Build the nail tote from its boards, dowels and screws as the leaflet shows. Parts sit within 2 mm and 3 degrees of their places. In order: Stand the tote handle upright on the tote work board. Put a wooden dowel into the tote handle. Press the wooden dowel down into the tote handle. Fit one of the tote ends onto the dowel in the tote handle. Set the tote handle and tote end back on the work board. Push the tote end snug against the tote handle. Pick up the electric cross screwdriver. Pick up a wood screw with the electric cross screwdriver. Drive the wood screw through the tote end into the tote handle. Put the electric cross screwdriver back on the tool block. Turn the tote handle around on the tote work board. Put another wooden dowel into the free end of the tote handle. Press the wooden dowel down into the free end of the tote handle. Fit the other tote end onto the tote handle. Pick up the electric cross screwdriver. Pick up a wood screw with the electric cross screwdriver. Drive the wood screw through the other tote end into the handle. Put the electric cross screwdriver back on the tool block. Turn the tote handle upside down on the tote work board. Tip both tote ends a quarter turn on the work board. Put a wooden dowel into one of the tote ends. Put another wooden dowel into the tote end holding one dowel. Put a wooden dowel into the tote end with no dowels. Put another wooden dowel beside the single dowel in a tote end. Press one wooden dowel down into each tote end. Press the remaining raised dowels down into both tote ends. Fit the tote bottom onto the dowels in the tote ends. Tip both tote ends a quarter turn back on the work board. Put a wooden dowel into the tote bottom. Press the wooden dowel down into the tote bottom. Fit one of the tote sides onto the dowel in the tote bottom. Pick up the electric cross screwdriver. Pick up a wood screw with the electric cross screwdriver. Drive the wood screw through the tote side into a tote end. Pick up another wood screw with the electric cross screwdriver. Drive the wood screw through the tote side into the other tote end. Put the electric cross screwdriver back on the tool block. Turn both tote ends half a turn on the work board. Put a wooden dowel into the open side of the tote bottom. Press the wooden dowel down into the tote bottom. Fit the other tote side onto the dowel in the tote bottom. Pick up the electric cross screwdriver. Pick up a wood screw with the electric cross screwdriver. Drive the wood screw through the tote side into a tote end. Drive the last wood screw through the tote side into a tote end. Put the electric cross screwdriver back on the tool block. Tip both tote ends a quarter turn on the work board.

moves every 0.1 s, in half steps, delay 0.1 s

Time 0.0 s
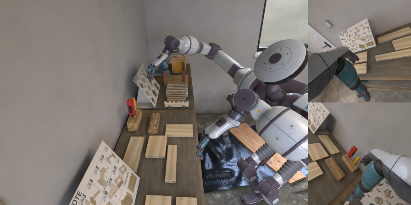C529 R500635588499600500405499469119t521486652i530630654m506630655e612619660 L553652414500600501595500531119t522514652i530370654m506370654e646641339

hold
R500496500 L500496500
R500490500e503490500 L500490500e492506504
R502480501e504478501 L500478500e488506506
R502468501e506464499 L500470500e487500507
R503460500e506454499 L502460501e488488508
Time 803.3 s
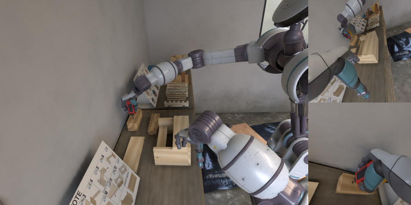C529 R444678550498600507410495542034t504528651i531577653m508588656e568611594 L526653409500600500544500410114t521510653i530375655m506374655e616644321

hold
hold
hold
hold
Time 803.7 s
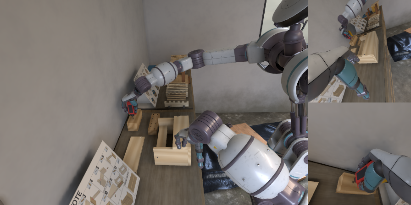C529 R443679550498600507410495542034t504528651i531577653m508588656e568611594 L526653409500600500544500410114t521510653i530375655m506374655e616644321

hold
Rt511540488
R500500500t508532491i498484494m500486495
Rt503513498i499494498m500495498
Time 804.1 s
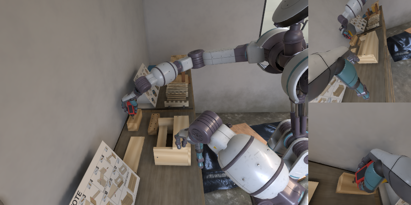C529 R443679550498600507410495542034t504528651i531577653m508588656e568611594 L526653409500600500544500410114t521510653i530375655m506374655e616644321

Rt501500500i500501500m499500500
Rt501499500m499500500
Rm500501500
Rt500500499i501500500
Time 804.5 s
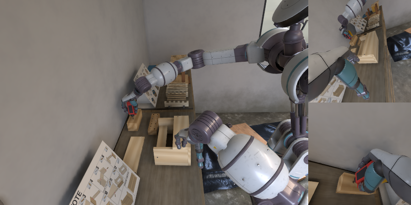C529 R443679550498600507410495542038t504526651i531579654m508589656e568611594 L526653409500600500544500410114t521510653i530375655m506374655e616644321

Rt500499500i500502500m500503500
Rt505495500i500509500m500505499
Rt512493502i499514500m499508499
Rt514492502i499515501m498509499
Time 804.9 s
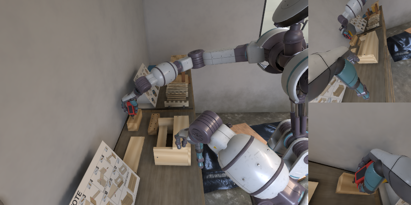C529 R443679550498600508410495542042t505524651i532582654m508592656e568611594 L526653409500600500544500410114t521510653i530375655m506374655e616644321

Rt511493502i499514501m498510500
Rt506492501i499512501m499510500
Rt503491501i499512500m500511500
Rt502490500i499511500m500510500
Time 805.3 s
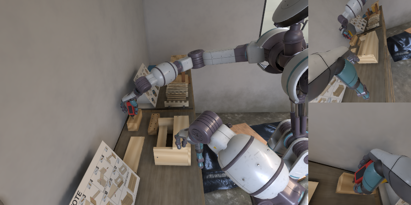C529 R443679550498600508410495542067t519515653i530600655m506604655e568611594 L526653409500600500544500410114t521510653i530375655m506374655e616644321

Rm500506500
Rm500501500
R500498500
R500488500
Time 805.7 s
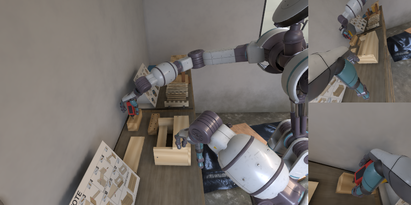C529 R443679550498600508410495542086t521505653i530611655m506612655e568611594 L526653409500600500544500410114t521510653i530375655m506374655e616644321

R500474500
R500450500
R500432500
R500418500e498460509
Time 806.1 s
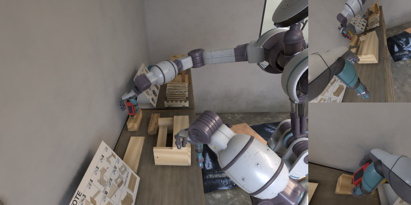C529 R443674550497600508410494542086t521505653i530611655m506611655e568609595 L526653409500600500544500410114t521510653i530375655m506374655e616644321

R500414500e497456507
R500414500e498458506
R500420500e497464503
R500436500e496472502
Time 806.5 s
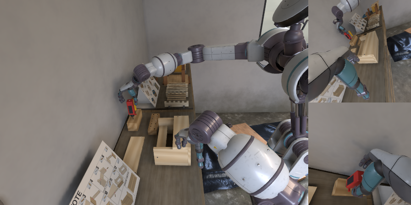C529 R444657550497600508410494542086t521505653i530611655m506611655e568601597 L527653409500600500544500410114t521510653i530375655m506374655e616643321

R500456500e497480500
R500482500e497492500
hold
hold
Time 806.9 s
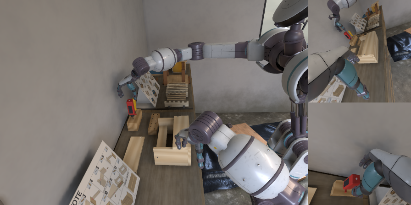C529 R444648550498600508410495542086t521505653i530611655m506611655e567597597 L527653409500600500544500410114t521510653i530375655m506374655e616643321

hold
hold
hold
hold
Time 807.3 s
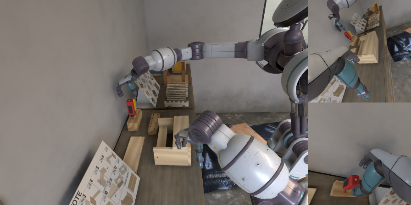C529 R443647550498600508410495542086t521505653i530611655m506611655e567597597 L526653409500600500544500410114t521510653i530375655m506374655e616644321

Li499499500m500506500
Lt500501499i496498499m500530494
Lt501503499i494497498m501560471
Lt500504499i493497498m502561452
Lm503539446
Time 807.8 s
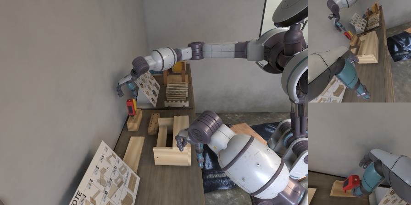C529 R443647550498600508410495542086t521505653i530611655m506611655e567597597 L526653409500600500544500410099t521510653i526376655m505407647e616644321

hold
Lm501501486
Lm500501496
hold
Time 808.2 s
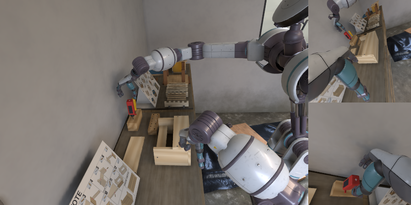C529 R443647550498600508410495542086t521505653i530611655m506611655e567597597 L526653409500600500544500410083t521514652i522374654m508445594e616644321

Rt500498500i499502500m500494499
Rt500493501i497508501m500477490
Rt500487500i494513500m501451467
Rt500484499i493513499m502451449
Ri495510497m502469455
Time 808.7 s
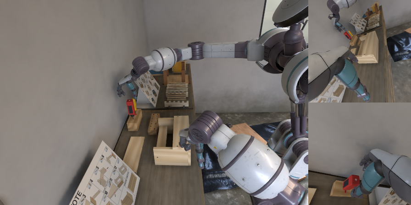C529 R443647550498600508410495542084t521498654i527620656m506585643e567597597 L526653409500600500544500410083t521514652i522374654m508446593e616644321

Rm501490474
Rm501497490
Rm500499493
hold
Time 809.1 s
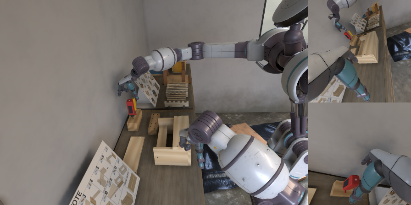C529 R443647550498600508410495542083t521487652i522626654m508554598e567597597 L526653409500600500544500410083t521514652i522374654m508446593e616644321

hold
hold
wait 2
R513500500497498500500t501506502i500498501 L497506503504496498500t500498501i499502501
R528500497493498502500t501510502i500494501 L494516508508490496500t500495502i499506501
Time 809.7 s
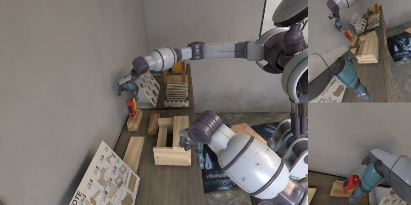C529 R443647550498600508410495542083t521487652i522626654m508554593e567597597 L526653409500600500544500410083t521514652i522374654m508446593e616644321

R554502497487496503500t500512501i499491501 L489530514513484493500t501492501i500509500
R572502494483492505500t500511500i500490500e557512564 L485538522516478493500t500490501i500510500
R585502496481490505500t500509499i500490499e570512572 L483544525519472489500t500490500i500510500
R592504494479490507500t500509500i500490500e576512571 L482548526522470489500t500489500i500510500
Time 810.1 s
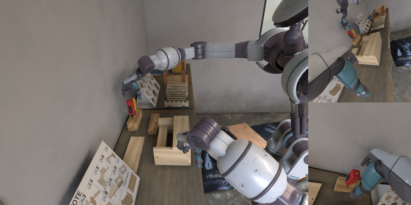C529 R452648549495600501408495540066t522499654i521617655m508554593e574599605 L524658411504600508553505415070t522505653i521384655m508446593e618649324

R592502494478490505500t500510500i500490500e580514570 L480548525522470489500t500489500i500511500
R593508493479490504500t500511500i500490500e581514565 L483552525522470489500t500489500i500511500
R590512493479490504500t500510500i500496500e582514561 L483552525522470489500t500489500i500504500
R589518492478490505500t500508500i501491500m500500498e584514555 L482552526522470489500t500490500i500505500
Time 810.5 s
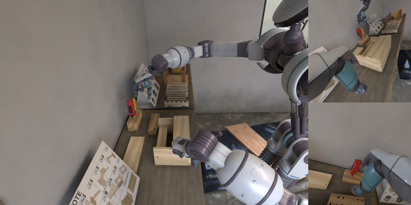C529 R470649547491599487406496534048t522511653i522604655m508554593e590601619 L521668417509597524570511430050t522492653i521397655m508446593e623659330

R583536495475490506500t500498500i500499500m501500500e588520550 L482552526522470489500t500497500i501505500m500500499
R581556496475488506500t500499500i500497500e589524546 L482550526522470489500t501486499i502520498m500500497
R577576497473488504500t500504500i500495500e588528540 L482552526522470489500t500501500i500501500m501500500
R573584495474488507500t501519498i502481498m500500497e586528536 L482552526522470489500t500497500i500501500m500500501
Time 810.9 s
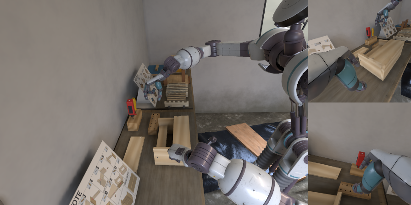C529 R487655545488595472404496528041t522515653i522599655m509554593e607605629 L517678423510591541584514448036t522483653i522406655m508446592e628669337

R572586496474488507500t500502500i500501500m499500500 L482550526522470489500t499504500i499490501
R573590495474488507500t499497500i499506500 L484552526522470489500
R572590496472488506500 L483552527522470489500
R572590496472488509500 L483550527522470489500
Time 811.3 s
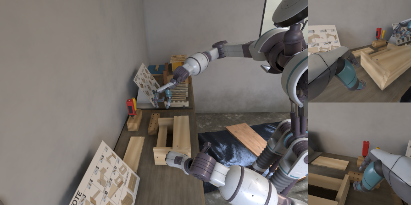C529 R501671543486588455402495521032t522522653i522595655m508554592e623610635 L514688429508582556594513468036t521482653i522403655m508446593e635679347

R571588495472488509500 L486544530518474491500
R569586494474488507500 L492532532513480493500
R557572490478490505500 L497520529508488496500
R544556484483492505500 L498510522
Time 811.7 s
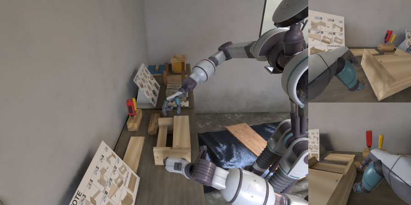C529 R515688541486578439401493513037t521518653i521598655m508554593e636615638 L511696435502574567599509487038t521482653i522402655m508446593e640687358

R525532479490496502500 L498504512
R509516482 L499500504499498502500
R500506487
hold
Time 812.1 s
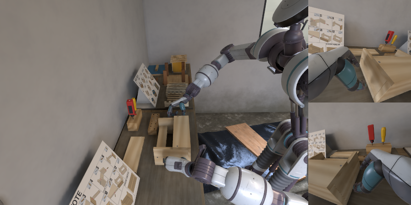C529 R521696538487573433401491511037t521518653i521598655m508554593e640620637 L511697438501573569599509489038t521482653i522402655m508446593e641689361

hold
L500500500
hold
hold
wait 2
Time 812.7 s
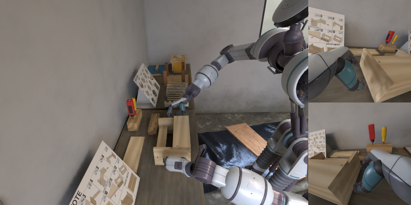C529 R521696537487573433401492511037t521518653i521598655m508554593e639621637 L511697438501573568599509490038t521482653i522402655m508446593e641689361

L499500502
hold
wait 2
R501500493 L501500508
R503500484 L504500521
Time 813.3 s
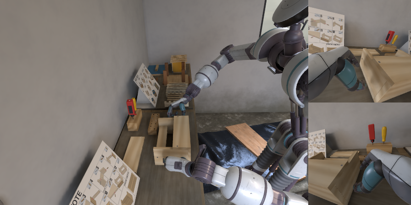C529 R521696537487573433401492511037t521518653i521598655m508554593e639621637 L511697438501573568599509490038t521482653i522402655m508446593e641689362

R503500477 L505500532500502500500
R502498478 L505500535
R501498483 L503498528
R500500487e495504496 L502500517
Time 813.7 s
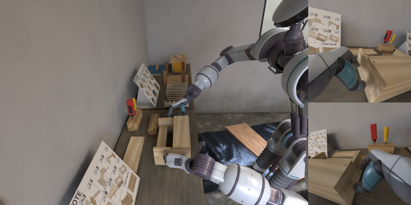C529 R522696533487573433401492511037t521518653i521598655m508554593e639623636 L511697444501573568599509489038t521482653i522402655m508446593e640690364

Re496502499 L502500507e501506511
Le501504508
hold
hold
